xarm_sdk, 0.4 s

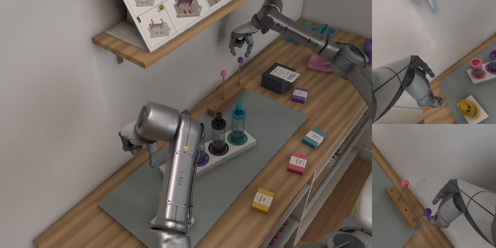R 799 -417 225, 0 0 -100, 94 35 0, 21, tips 14 25 134, 17 77 135, 7 47 80, -11 44 71. L 638 303 345, 0 0 -100, -100 8 0, 41, tips 12 -12 134, 16 -90 136, 7 -47 80, -11 -43 71. Base. Camera 92 701 1084, 50 -52 -69, -76 -64 -6
right.set_servo_cartesian([799.3, -417.5, 225.2, 180.0, 0.3, 110.3])
right.set_gripper_position(172)
right.move_thumb(14.3, 24.6, 134.4)
right.move_index(16.6, 76.5, 135.2)
right.move_middle(7.2, 47.1, 80.0)
right.move_ring(-11.1, 43.7, 71.3)
left.set_servo_cartesian([638.1, 302.8, 345.4, -180.0, 0.0, -94.5])
left.set_gripper_position(333)
left.move_thumb(12.2, -11.6, 133.8)
left.move_index(16.2, -89.6, 135.6)
left.move_middle(6.9, -47.4, 80.1)
left.move_ring(-10.7, -43.1, 70.9)
base.move(0.0, 0.0, 0.0)

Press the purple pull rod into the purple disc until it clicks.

right.set_servo_cartesian([799.1, -417.6, 205.4, 179.9, 0.3, 110.3])
right.set_gripper_position(99)
right.move_thumb(15.5, 31.8, 134.4)
right.move_index(16.6, 71.2, 135.3)
right.move_middle(7.1, 47.2, 80.2)
right.move_ring(-11.1, 43.7, 71.1)
left.set_servo_cartesian([638.0, 302.7, 345.4, -180.0, 0.0, -94.5])
left.set_gripper_position(334)
left.move_thumb(12.2, -11.2, 133.8)
left.move_index(15.5, -90.0, 135.5)
left.move_middle(6.2, -47.3, 79.5)
left.move_ring(-10.7, -43.1, 71.0)
base.move(0.0, -0.1, 0.0)
